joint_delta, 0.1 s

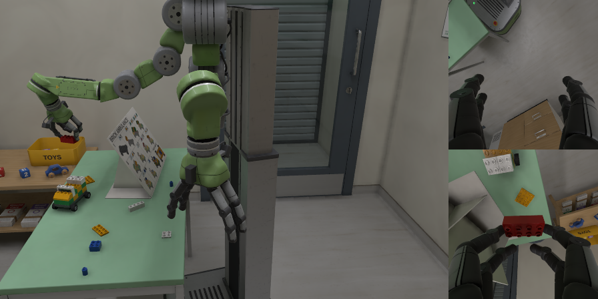R joints 10 17 31 50 104 136 147, 523 -376 963, -24 -35 -90, 83 -55 0, 58, tips 18 -36 147, 18 38 147, -18 19 144, -18 -19 144. L joints 75 -27 84 61 73 -162 -51, 180 553 1082, 0 1 -100, -65 76 1, 126, tips 18 74 147, 18 -74 147, -18 -74 147, -18 74 147. Torso joints 847. Base. Camera 321 1169 1507, -26 -88 -40, -96 28 0

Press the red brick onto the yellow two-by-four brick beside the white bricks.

R506514486493512486507485t500512498i500482498m500500500r500501500 L492482513508500498508500 B483523543
